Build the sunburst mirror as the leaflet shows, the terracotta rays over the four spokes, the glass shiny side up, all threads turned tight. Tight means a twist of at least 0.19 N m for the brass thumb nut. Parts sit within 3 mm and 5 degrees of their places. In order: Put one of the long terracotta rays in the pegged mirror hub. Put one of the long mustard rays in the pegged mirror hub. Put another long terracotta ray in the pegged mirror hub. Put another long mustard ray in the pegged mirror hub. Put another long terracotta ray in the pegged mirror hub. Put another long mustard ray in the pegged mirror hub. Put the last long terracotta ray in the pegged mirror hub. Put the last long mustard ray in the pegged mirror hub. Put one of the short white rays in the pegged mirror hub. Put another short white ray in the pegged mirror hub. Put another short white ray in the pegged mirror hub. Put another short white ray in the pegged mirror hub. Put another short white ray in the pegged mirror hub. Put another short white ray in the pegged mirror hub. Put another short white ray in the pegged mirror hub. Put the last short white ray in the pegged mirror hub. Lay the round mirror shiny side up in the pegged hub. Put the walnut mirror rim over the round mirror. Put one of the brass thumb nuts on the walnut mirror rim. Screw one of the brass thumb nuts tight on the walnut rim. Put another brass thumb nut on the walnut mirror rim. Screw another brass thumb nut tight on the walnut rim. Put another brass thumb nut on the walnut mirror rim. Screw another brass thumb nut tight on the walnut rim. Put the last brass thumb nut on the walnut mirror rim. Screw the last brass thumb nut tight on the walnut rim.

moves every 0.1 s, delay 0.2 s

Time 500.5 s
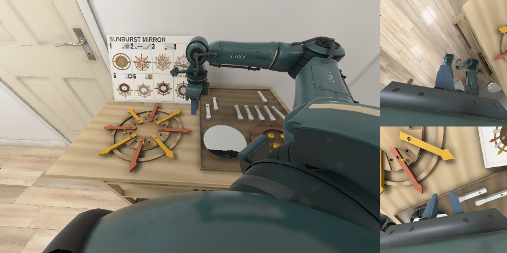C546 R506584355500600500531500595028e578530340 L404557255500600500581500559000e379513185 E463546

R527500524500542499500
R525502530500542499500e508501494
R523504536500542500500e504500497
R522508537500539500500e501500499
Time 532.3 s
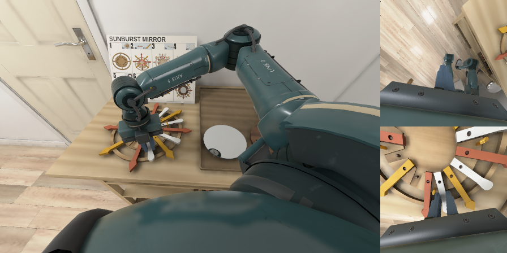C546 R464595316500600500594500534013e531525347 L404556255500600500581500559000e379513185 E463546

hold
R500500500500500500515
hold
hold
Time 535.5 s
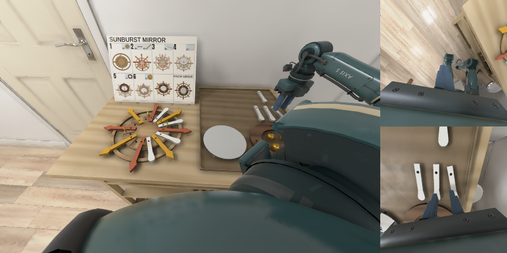C546 R598588364499600499598501521028e616544292 L404557255500600500581500559000e379513185 E463546

R507505503
R503503502
hold
hold
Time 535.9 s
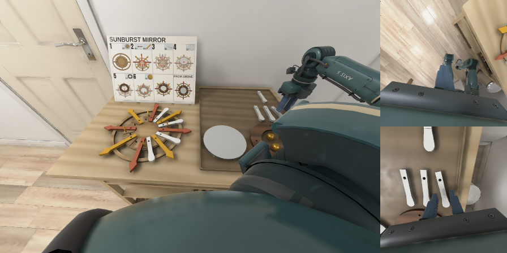C546 R603591366500600499598500521028e616543292 L404557255500600500581500559000e379513185 E463546

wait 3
R499503498
R498507497501501500500
R499511497e501504496
R500512498e500505499
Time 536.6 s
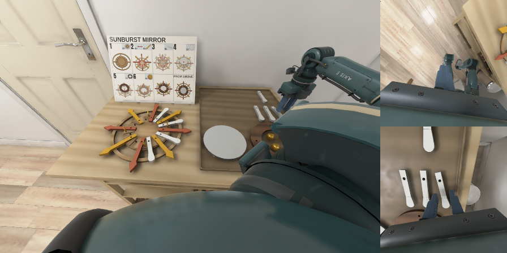C546 R603592366500600500598500521028e616543292 L404557255500600500581500559000e379513185 E463546

R500509500
R499505500500500500472
hold
R500501500
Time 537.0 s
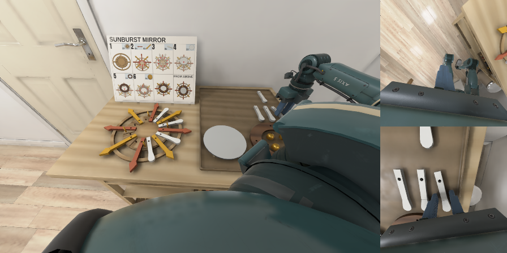C546 R602596365500600500598500520028e617544291 L404557255500600500581500559000e379513185 E463546

hold
R500499500
R499494500
R497487499
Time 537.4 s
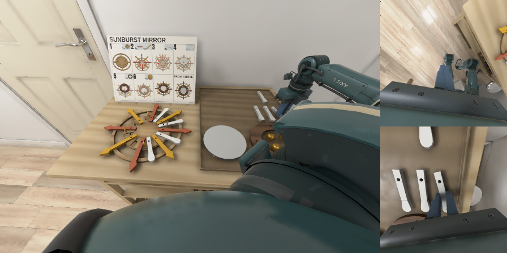C545 R602597365500600500598500520013e617545291 L404557255500600500581500559000e379513185 E463546

R491476497500501500500
R482469494
R464473489500503500500
R449483485499505500500
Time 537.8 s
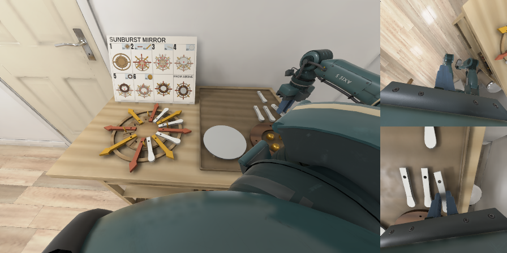C546 R600591364500600500598500519013e617544291 L404557255500600500581500559000e379513185 E463546

R441492482499506500500
R438498481499506501500
R437500481500507501500
R437501481500508500500
